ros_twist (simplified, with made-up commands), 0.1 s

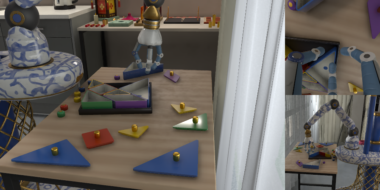R 479 93 85, -13 2 -99, 96 -26 -13, 40, tips 0 -28 147, 24 14 146, -24 14 147. Base. Camera 679 -902 409, -20 90 -40, 98 20 -3

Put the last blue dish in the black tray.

twist: {linear: {x: -0.044, y: 0.156, z: 0.001}, angular: {x: 0.01, y: 0.01, z: -0.68}}
gripper: {position: 0.040}
thumb: {thumb_x: 0.000, thumb_y: 0.000, thumb_z: 0.000}
index: {index_x: 0.000, index_y: 0.000, index_z: 0.000}
middle: {middle_x: 0.000, middle_y: 0.000, middle_z: 0.000}
cmd_vel: {linear: {x: 0.000, y: 0.000}, angular: {z: 0.00}}
